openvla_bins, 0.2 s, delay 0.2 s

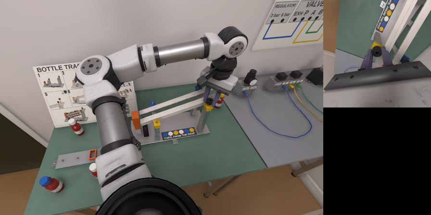R 187 -28 559, 0 66 75, -77 -48 42, 26. Base. Camera 626, 0 -66 -75

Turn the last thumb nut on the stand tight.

128 127 127 128 128 128 95 128 128 128
